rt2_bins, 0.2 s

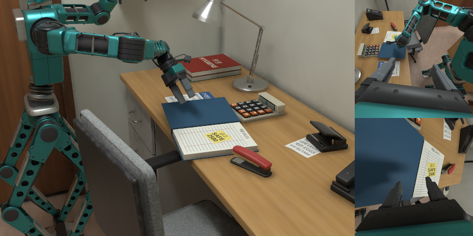R 509 -323 853, 28 -56 -78, 24 -74 62, 61. L 425 37 1170, -15 -75 -64, -96 26 -7, 94. Camera -98 -1781 1522, 33 84 -43, 93 -37 -2

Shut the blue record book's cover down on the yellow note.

0 136 163 125 124 122 114 91 128 128 128 128 128 128 0
